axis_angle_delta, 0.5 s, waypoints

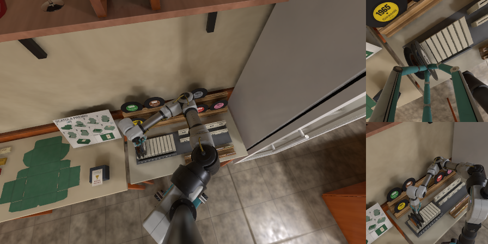R 472 -100 225, -1 -1 -100, -99 10 1, 0, tips 0 -4 198, 6 4 199, -4 2 199. Base. Head -49 64. Camera 16 -54 1270, 28 -32 -90, -75 -66 0

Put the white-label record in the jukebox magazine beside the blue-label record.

position: 0.0 0.0 -4.7; rotation: -0.92 0.04 0.39 0.1; gripper: 2.4; thumb: 0.0 1.7 -0.7; index: -2.3 -1.3 -1.2; middle: 2.3 -1.4 -1.2
base: 0.0 0.0 0.0
head: 0.1 0.0
